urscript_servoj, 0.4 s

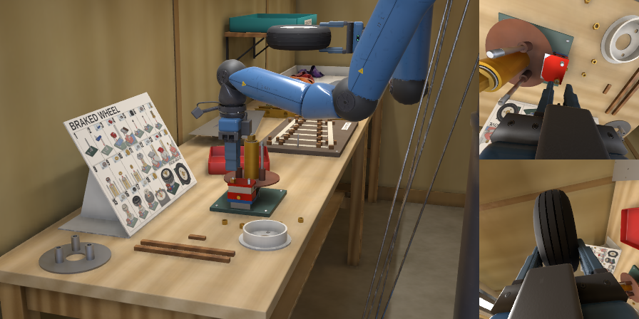R joints 84 -8 124 89 -87 26, 334 -493 402, 100 5 0, 0 0 -100, 68. L joints -22 17 85 0 -102 -158, 506 44 129, 0 0 -100, 0 100 0, 23. Torso joints 818. Camera 179 1456 556, 21 -94 -28, -98 -21 -1
servoj([1.4648, -0.1362, 2.1598, 1.5452, -1.5226, 0.4508]) # right
rq_move(71) # right
servoj([-0.3825, 0.2932, 1.4783, -0.0024, -1.7724, -2.7614]) # left
rq_move(193) # left
set_torso([0.818])

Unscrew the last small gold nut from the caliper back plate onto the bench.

servoj([1.4665, -0.1422, 2.1537, 1.5711, -1.5126, 0.4360]) # right
rq_move(99) # right
servoj([-0.3885, 0.2947, 1.4761, 0.0026, -1.7691, -2.8377]) # left
